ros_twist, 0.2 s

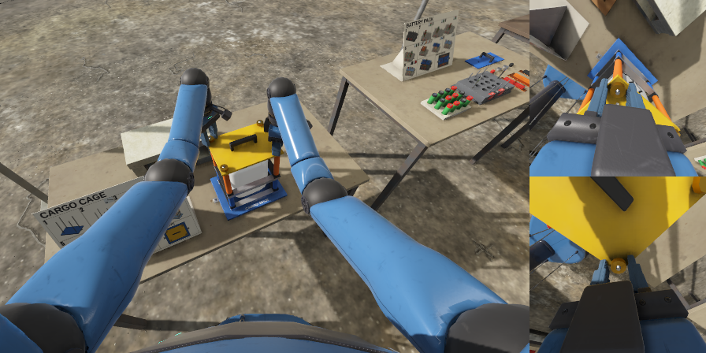R 670 -44 292, 0 0 -100, 97 -23 0, 36. L 715 198 291, -1 0 -100, 85 -52 -1, 36. Base. Head 0 54. Camera 104 0 910, 58 0 -81, 0 -100 0

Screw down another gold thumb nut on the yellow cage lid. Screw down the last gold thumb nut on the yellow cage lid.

right_twist: {linear: {x: 0.002, y: 0.000, z: 0.002}, angular: {x: 0.00, y: 0.01, z: 0.03}}
right_gripper: {position: 0.000}
left_twist: {linear: {x: -0.003, y: 0.000, z: -0.003}, angular: {x: 0.00, y: 0.01, z: 0.03}}
left_gripper: {position: 0.000}
cmd_vel: {linear: {x: 0.000, y: 0.000}, angular: {z: 0.00}}
head: {pan: 0.00, tilt: 0.00}
